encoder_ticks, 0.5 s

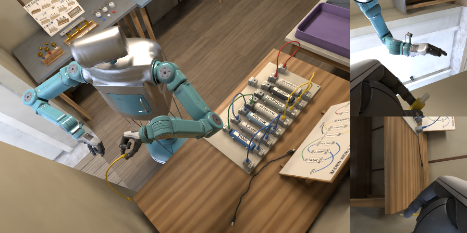R joints 73 65 -83 136 56 -43 -22, 406 -144 193, 54 0 -84, 0 100 0, 17, tips 15 24 124, 15 70 125, 6 44 74. L joints 57 44 -18 122 98 -76 -78, 445 131 415, 72 -43 -54, 51 86 0, 3, tips 16 -35 124, 16 -60 126, 7 -45 63. Torso joints 361. Base. Camera 623 520 1147, -43 -25 -87, -17 96 -20
2876,2783,1106,3590,2688,1562,1798,17,15,24,124,15,70,125,6,44,74,2692,2543,1845,3435,3167,1186,1155,3,16,-35,124,16,-60,126,7,-45,63,361,0,0,2048

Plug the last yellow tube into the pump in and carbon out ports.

2876,2783,1106,3591,2688,1562,1798,17,15,24,124,15,69,125,6,43,74,2692,2542,1847,3440,3172,1186,1153,0,18,-51,118,19,-43,120,7,-45,63,361,0,0,2048
